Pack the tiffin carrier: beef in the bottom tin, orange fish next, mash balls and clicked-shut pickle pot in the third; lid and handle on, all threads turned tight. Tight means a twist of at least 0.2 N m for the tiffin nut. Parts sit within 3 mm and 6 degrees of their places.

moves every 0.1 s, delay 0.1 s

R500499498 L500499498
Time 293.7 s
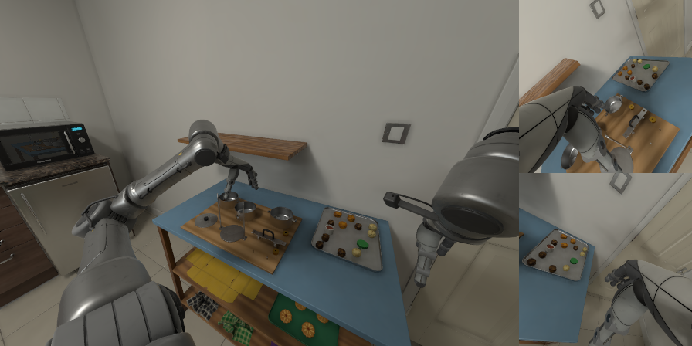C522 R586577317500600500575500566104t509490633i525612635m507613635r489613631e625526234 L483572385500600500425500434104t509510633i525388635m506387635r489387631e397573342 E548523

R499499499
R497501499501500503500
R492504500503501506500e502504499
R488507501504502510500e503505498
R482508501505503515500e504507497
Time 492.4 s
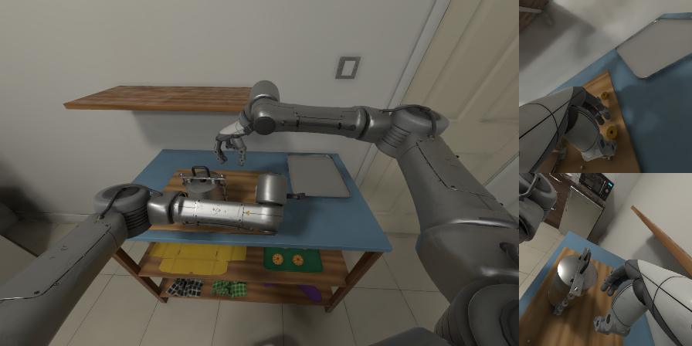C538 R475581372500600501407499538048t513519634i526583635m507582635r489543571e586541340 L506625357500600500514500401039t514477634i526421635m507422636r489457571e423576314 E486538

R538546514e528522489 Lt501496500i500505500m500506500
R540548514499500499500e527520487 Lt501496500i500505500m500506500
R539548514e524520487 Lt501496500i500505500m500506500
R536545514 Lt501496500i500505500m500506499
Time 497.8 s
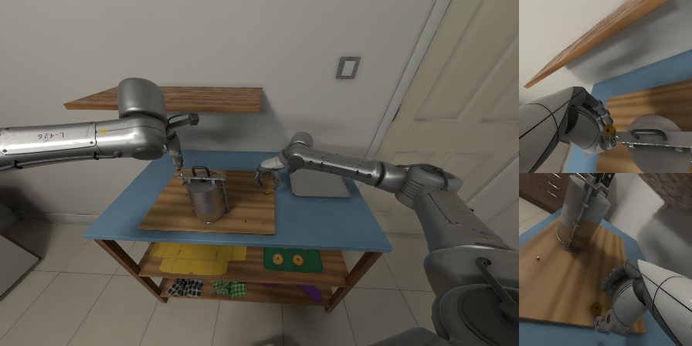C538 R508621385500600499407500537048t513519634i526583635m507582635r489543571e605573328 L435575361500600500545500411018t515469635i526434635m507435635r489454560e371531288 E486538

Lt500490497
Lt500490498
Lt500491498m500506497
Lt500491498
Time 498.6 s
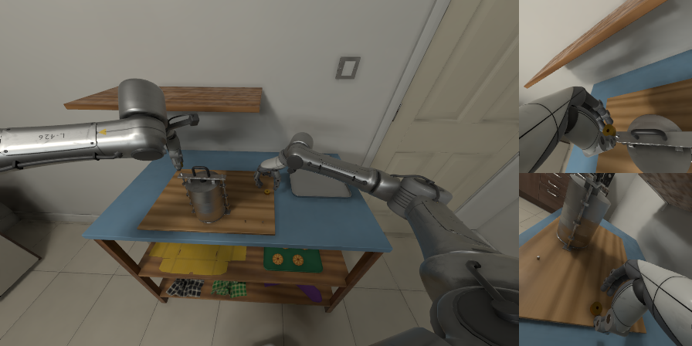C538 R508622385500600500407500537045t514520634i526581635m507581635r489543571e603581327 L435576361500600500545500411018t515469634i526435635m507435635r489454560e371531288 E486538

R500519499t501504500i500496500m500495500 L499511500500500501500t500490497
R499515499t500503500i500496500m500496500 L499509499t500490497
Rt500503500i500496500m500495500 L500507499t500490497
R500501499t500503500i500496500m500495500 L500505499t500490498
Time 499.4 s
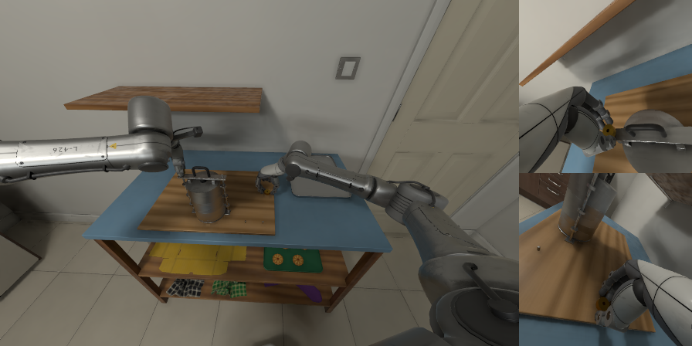C538 R508629385500600500407500537026t515528634i526571635m507569635r489543571e602586326 L434583362499600500545501411018t515469634i526435635m507435635r489454560e371535289 E486538

Rt501503500i500496500m500495500 Lt500490498
Rt500499500i500496500m499500500 Lt500490498
Ri500496500 Lt500490498
Ri500496500 Lt500490497
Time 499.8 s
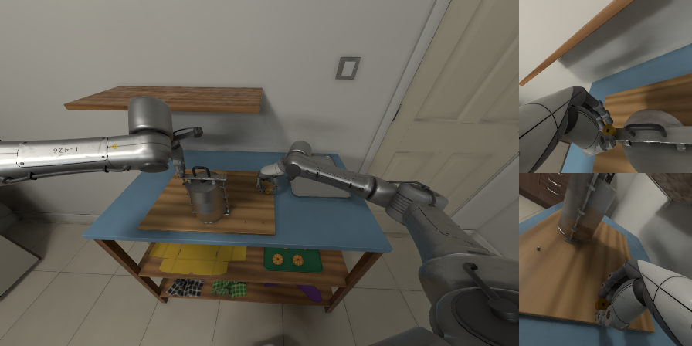C538 R508629385500600500407500537022t515529634i526567635m507566636r489543571e602586326 L434583362499600500545501411018t515469635i526434635m507435635r489454560e371535289 E486538

Ri500496500 Lt500490497
Ri500495500 Lt500490497
R500498498t500503500i500499500m500499500 Lt500490498
R500493498t501508499i499499499m500497499r500501498 Lt500490498
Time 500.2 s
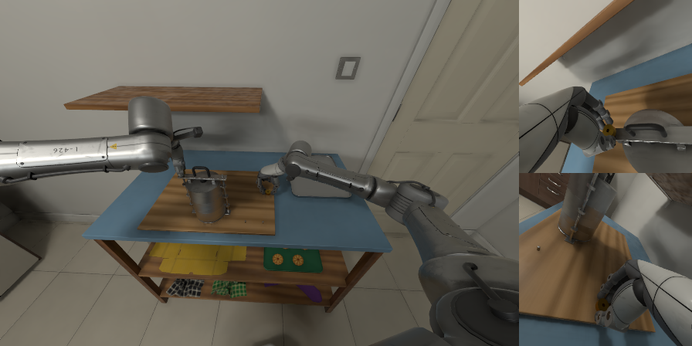C538 R508629385500600500407500537021t515527634i526562636m506567635r489543571e602585325 L434583362499600500545501411018t515469634i526434635m507435635r489454560e371535289 E486538

R500485499t501508499r500500497 Lt500490498
R498476498t500507499i499497499 Lt500490498
R494468495t500507499i499496499m500497499r500500497 Lt500490498
R485461490t500508498i499495498m500496498r500500497 Lt500490498
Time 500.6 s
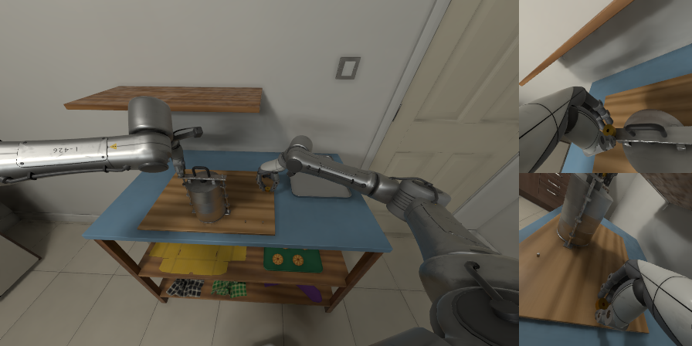C538 R507624385500600500407500538019t515530634i526564635m506566635r489543569e602583326 L434583362499600500545501411018t515469635i526435635m507435635r489454560e371535289 E486538

R473457483500501500500t500508498r500500497 Lt500490497
R464453477500502500500t500509498i499494498m500494498r500501497 Lt500490497
R460449474500502500500t501511498i499493499r500501497 Lt500490497
R460447474500502500500t501512497i499493498r500501497 Lt500490498
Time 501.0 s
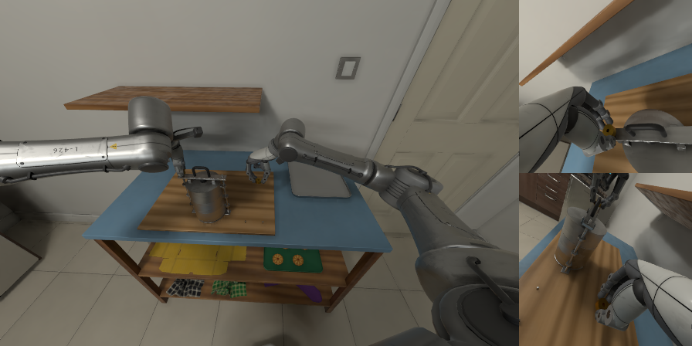C538 R496605378500600501408500539018t515530634i525563635m506565635r489544565e598577331 L434583362499600500545500411018t515469634i526434635m507435635r489454560e371535289 E486538

R459447473499503500500t501514497i499493498m500494498r500501497 Lt500490498
R460448473t501514497 Lt500490498
R462451472500502500500t501514497r500501498 Lt500490498i499503499
R467458474t501514497r500502499 Lt500490498
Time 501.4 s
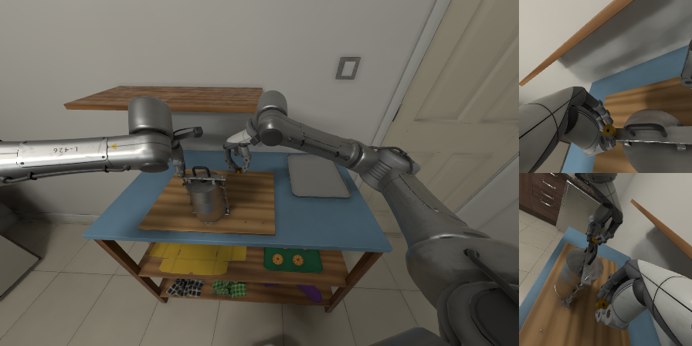C538 R479583367501600500409501542018t515530634i526563636m507565635r489545561e584567340 L434583362499600500545500411018t515469635i526434635m507435635r489454560e372535289 E486538

R475471478t501514496 Lt500490497
R483485484500500501500t501514496 Lt500490497i499504499
R491499491t500509497i499495498m500495498 Lt500491498
R496506496t500509497 Lt500491498
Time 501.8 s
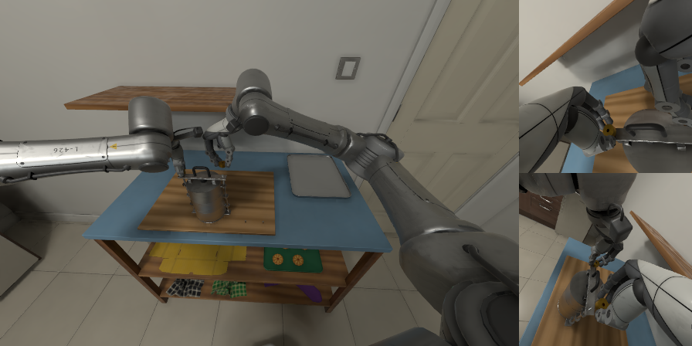C538 R469573359500600500410500543018t515530634i526563636m507565635r489547560e573559344 L435583362499600500545501411018t515469634i526434635m507435635r489454560e372535289 E486538

R500505498t500509497 Lt500490498
Rt500510498 Lt500490498
Rt500510498 Lt500490498
Rt500510498 Lt500490498
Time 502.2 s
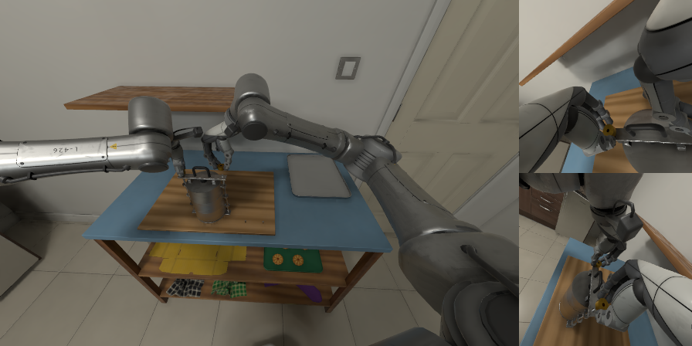C538 R469575359500600500410500543018t515529634i526563635m507565635r489547560e573561344 L435583362499600500545501411018t515469635i526434635m507435635r489454560e371535289 E486538

Rt500510498 Lt500490498
Rt500510498 Lt500490498
Rt500510498 Lt500490497
Rt500510498 Lt500490497
Rt500510498 Lt500490497
R501499500t500510498 Lt500490498
Rt500510498 Lt500490498
Rt500510498 Lt500490498
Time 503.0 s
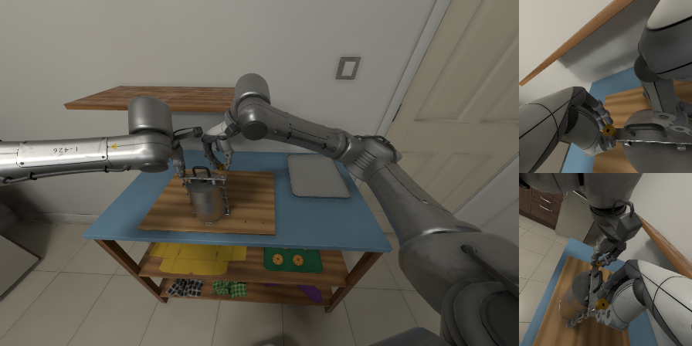C538 R469575359500600500410500543018t515529634i526563635m507565635r489547560e573561344 L435583362499600500545501411018t515469634i526434635m507435635r489454560e371535289 E486538

Rt500510498 Lt500490498
R500500498t500510498 Lt500490498
R500505499503500500500t500510498 Lt500490498
R499510499506500500500t500510498 Lt500490497
R499511499507500500500t500511498 Lt500490497
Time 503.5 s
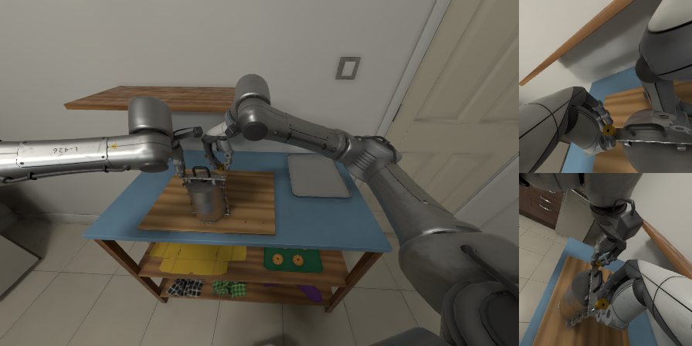C538 R469576359500600502410499543018t515529635i526563635m507565635r489547560e573561344 L435583362499600500545501411018t515469635i526434635m507435635r489454560e371535289 E486538

R498510498506500501500t500511497m500496498 Lt500490497
R499508499504500501500t500510497 Lt500490498
R500506499t500510497 Lt500490498
R501505499t500510498i499495499 Lt500490498
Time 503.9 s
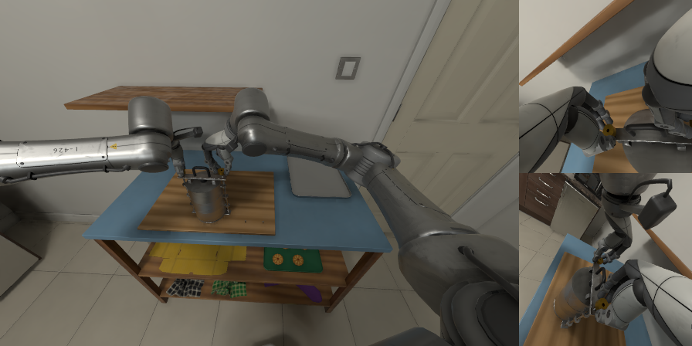C538 R468581360499600510410495543018t515530634i526563635m507565635r489547560e573565343 L435583362499600500545501411018t515469634i526434635m507435635r489454560e371535289 E486538

R501505498t500510498 Lt500490498
Rt500511497m499495498 Lt500490498
R500504499t500512497i499494498m499494498 Lt500490498
Rt500513497i498493498m500493498 Lt500490497
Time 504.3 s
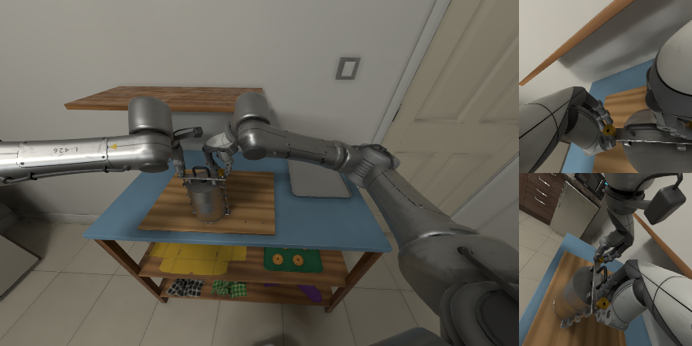C538 R468582360499599510410495543018t515530634i526563636m507565635r489547560e574566343 L434583362499600500545501411018t515469635i526434635m507435635r489454560e371535289 E486538

Rt500513497 Lt500490497
R501502499t500513497 Lt500490497
R501500498t500513497 Lt500490498
R501498498t500513497 Lt500490498
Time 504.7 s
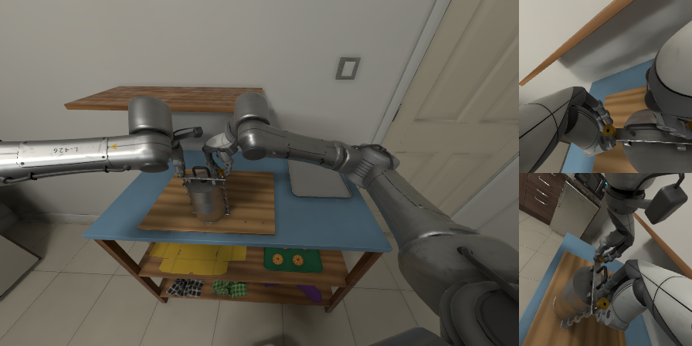C538 R468582360499599510410495543018t515530634i526563636m507565635r489547560e574566343 L434583362499600500545501411018t515469634i526434635m507435635r489454560e371535289 E486538

R501498497t500513497 Lt500490498
Rt500510497i499495498m499496498 Lt500490497i500503499
R501500498t500510497 Lt500490497
R501502499t500510497 Lt500490498
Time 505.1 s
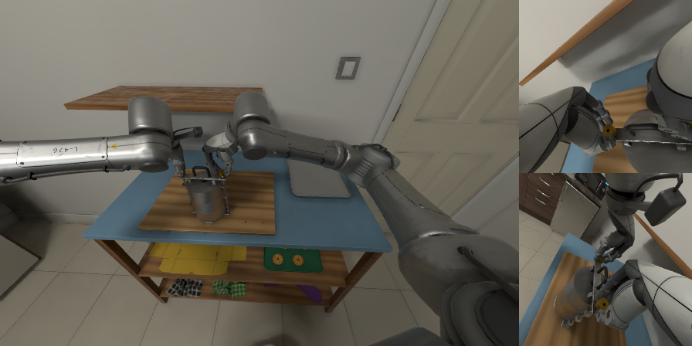C538 R468582359499599510410495543018t515530634i526563636m507565635r489547560e574566343 L435583362499600500545500411018t515469635i526434635m507435635r489454560e372535289 E486538

R501503499t500510498 Lt500490498
R500503499t500510498 Lt500490498
R500502498t500509498 Lt500490497
Rt499509498 Lt500490497
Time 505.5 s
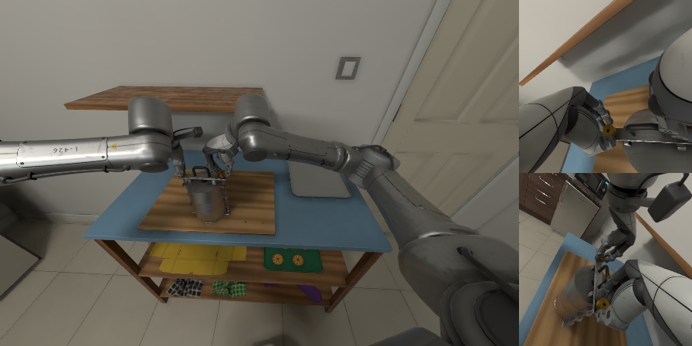C538 R468583359499599510410495543018t515530634i526563636m506565635r489547560e574567343 L435583362499600500545501411018t515469635i526434635m507435635r489454560e372535289 E486538

Rt499510498 Lt500490497
Rt500512497i499494498m500495498 Lt500490498
Rt500513497i499493498m500494498 Lt500490498
Rt500513496 Lt500490498
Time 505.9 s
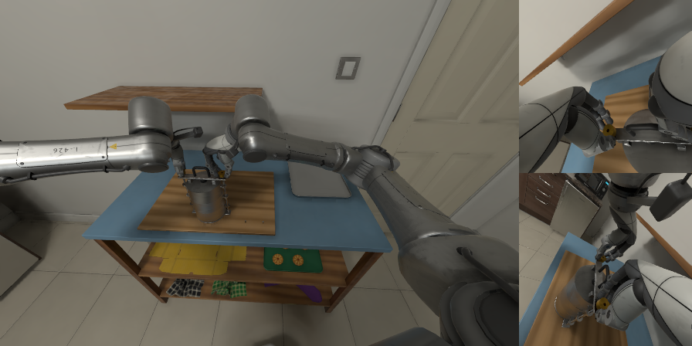C538 R468583359499599510410495543018t515530634i526563636m506565635r489547560e574567343 L435583362499600500545501411018t515469634i526434635m507435635r489454560e371535289 E486538

Rt499513496 Lt500490498
Rt499513496 Lt500490498
R500500499500502500500t499514496i498492497m500493498 L500499499500503500500t500489497i499504499
R500499499500511500500t499515496 L500498499500516500500t500488497m499507497
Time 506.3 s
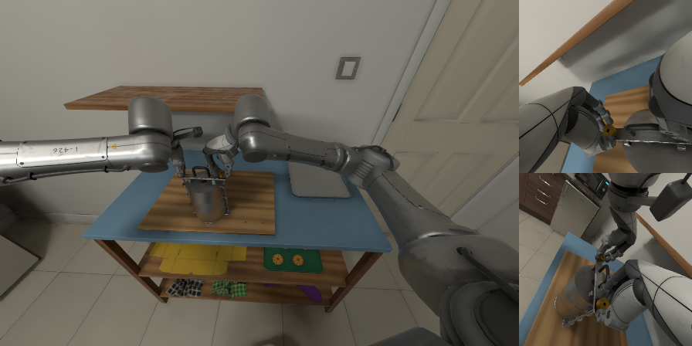C538 R468583359499599510410495543017t515530634i526563636m506565635r489547560e574567343 L434583362499600500544500410018t515469635i526434635m507435635r489454560e371535289 E486538

R500499499500520500500t499516496 L500498499500529500500t500488497
R499499500500528499500t499516496m500492497 L500498499500536500500t500488497i499505499
R500499500500533499500t499516496 L500497499501537500500t500486496i499506498m500508497e483502479
R501499501500538500500t499516496e470494505 L501497499501538500500t500485496i499507498
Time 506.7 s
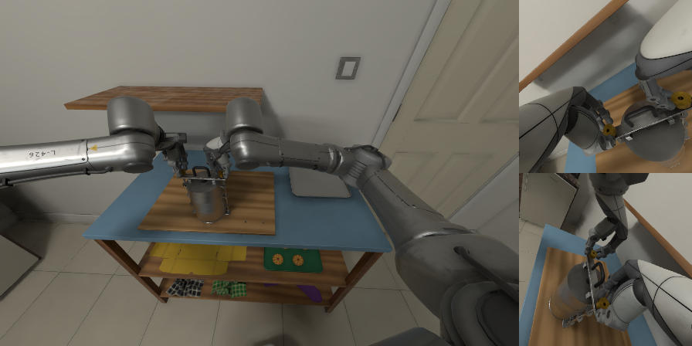C538 R468583360502600509428495569017t515530634i526563636m506565635r489547560e570567344 L435583362498600500506500400018t515468634i526434636m506435635r489454560e366536283 E486538

R502499502500541500500t499516495m500493497e471477506 L501497500501538500500t500484495m500509496
R503498502500542499500t499516495e474455507 L501498499501538499500t500485496
R503497501500543499500t499516495e472443506 L502498499500538499500t500485496
R503497501500543500500t499516495e469443501 L502498498500536500500t500485496e500498499
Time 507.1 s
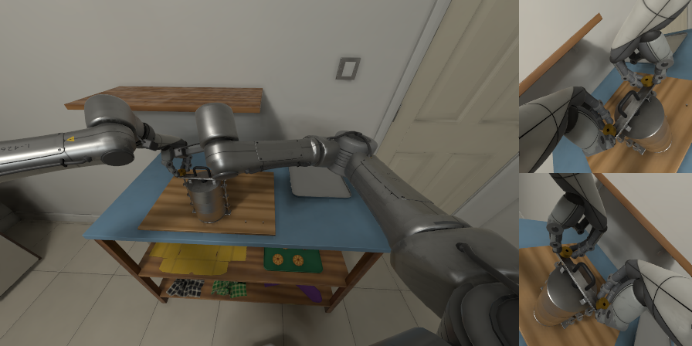C538 R469583360507600506477496597017t515530634i526563636m506565635r489547560e559558346 L435583362499600501453500411017t516468634i526434636m507435635r489454560e361535276 E486538

R502497502501543500500t499516496e467444497 L502498499501534500500t500485495
R501497500500543500500t499516496e462445492 L502498499500532500500t500485495
R499498498500543500500t499516495e461447488 L501498499500530500500t500485495
R500499498500542500500t499516495e462452485 L501498499500528499500t500485496
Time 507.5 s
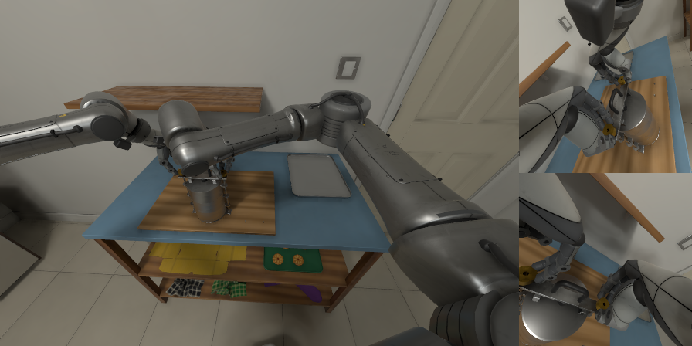C538 R469583361509600501538496592017t515530634i526563635m506565635r489547560e545534345 L435582362499600502418500443017t516468634i526434636m507435635r489454560e362535277 E486538

R500500499500537500500t499516495e464458483 L501499498500524499500t500485496
R500500499500523500500t499516496 L501498499500515500500t500485496
Rt499516496 L501498499t500485496
Rt498515496 Lt500490497i499505498m500507497
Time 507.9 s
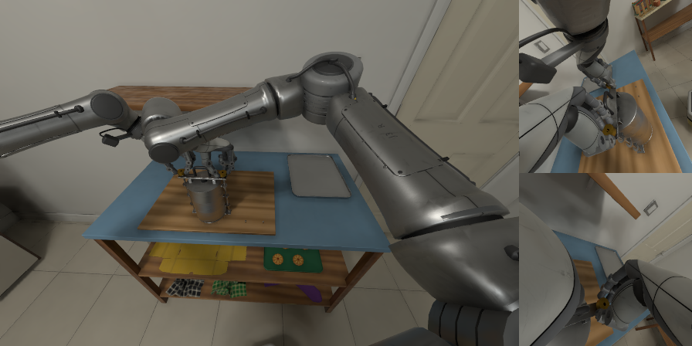C538 R469583360510599498573494568017t515531634i526563636m506565635r489547560e533517339 L435582361501600502405501468017t515468634i526434636m507435635r489454560e365538281 E486538

Rt498515496 Lt500488497
Rt498512497i499493498m500494498 Lt500486496i498506498m500508496
R500500498500500501500t498507499i499496499m500496499 Lt500489498i499505499m500506498
R501499497500501502500t499502500i500499500m500499500e500494498 Lt500497500i500501500m500502500
R501499497501500504500t500499500i499500500m500500499e503490497 L500498499499500500500t500501500i501500500m500499500
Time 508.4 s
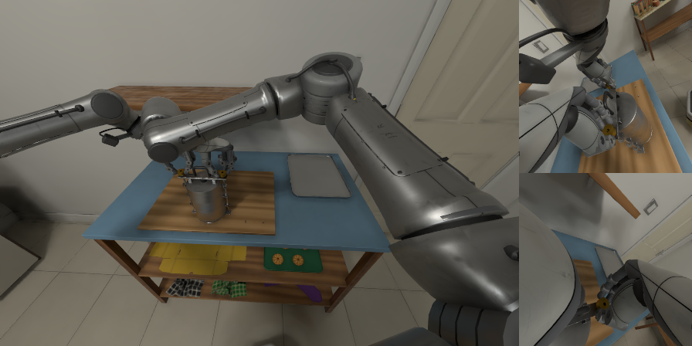C538 R469583360509600497573495568018t515531634i526563636m506566636r489547560e532518339 L435583361500600502405501468018t515468634i526434635m507435635r489454560e365538281 E486538

R501498495501494505500e508486497 L500498498499498500500i500499500
R501498495501485506500t500499499i500500499m500500499e515481496 L500499498499493500500t500501499m500500499
R501498495501468504500t500499500i500500499m500501500e527483498 L502498498500480500500t500501500i499499500m500500499
R502498496500454502500t499497500i500502499m500503500e540493502 L503497498500467501500t499504500i500497500m500497500
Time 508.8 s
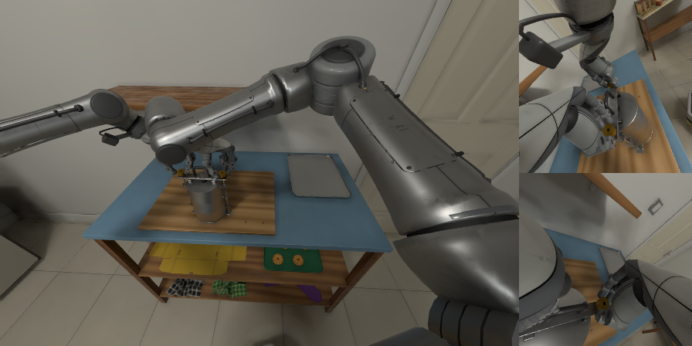C538 R469583359505600499570498571021t515529634i526566636m506567635r489547560e536511337 L435582361500600501406501466021t515470634i527432636m507432636r489454560e364537280 E486538

R502498497499447501500i500503499m500503500e551508508 L503497499500456500500t500503500i500497499m500497499e494490488
R503498499499446501500t500499500 L501498501500450500500t500501500
R503499502500445502500t500501500i499501500 L500499501500446499500
R502499503499443502500i499500500 L500499500501443500500i500498500m500499500r500502505
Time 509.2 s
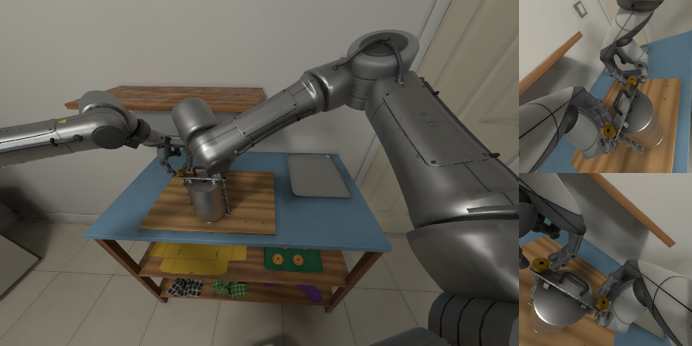C538 R469582359502600500504500600027t515527634i526569635m506571636r489547560e555511339 L435582362499600499442499419027t515473634i527430635m507429635r489454560e361533276 E486538

R502499502499444501500i500501500m500501500r500499503e552517498 L501500499501442500500t500499500m500499501
R501498501499446501500t500501500i500503500r500497506 L502500498501441500500i499499501r500501506
R501500501499453502500r500497507 L502501498500443501500i499500500r500501506e532495537
R502502500499462502500t500501500r500498507 L502503498500447501500r500501506
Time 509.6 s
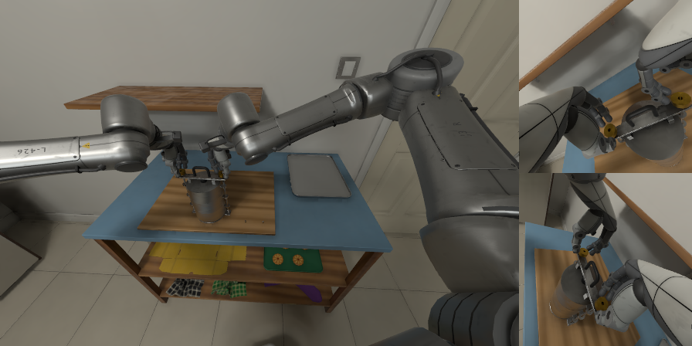C538 R469582359502600501438501579026t515528634i526570635m506571636r489546562e575516339 L434582362501600500509499400027t515472634i527428635m507428635r489456565e366533283 E486538

R502502500500477502500m501500500 L502502499500465502500
Rr500500503 L502501498500485502500
hold
hold
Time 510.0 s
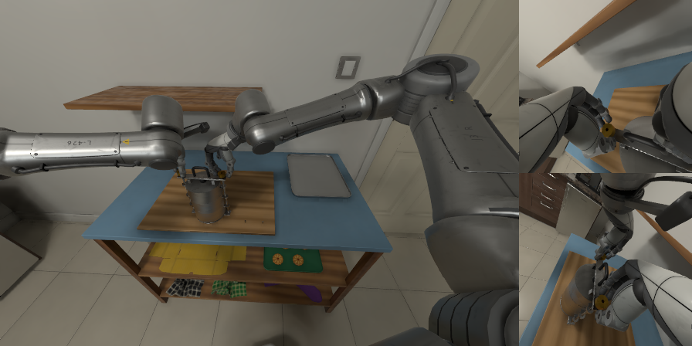C538 R469583359500600501410500543027t515529634i525572635m507572636r489544570e579518337 L435583361500600500565500424027t515471634i526428635m507428635r489457571e376531292 E486538

L500499499
hold
hold
R500499499
